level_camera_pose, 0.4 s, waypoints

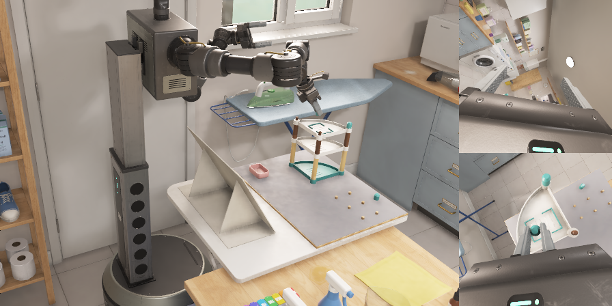R 389 818 1854, 50 86 12, 23 0 -97, 20. L 188 612 2192, 95 -20 -22, -28 -84 -46, 110. Base. Camera 2010, 2 48 87, 100 -4 0
R597705714550586512523500403020 L547653798595480478472416454110 B500500500

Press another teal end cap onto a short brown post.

R586707722549586512525500403001 L547653798595480478471417452110
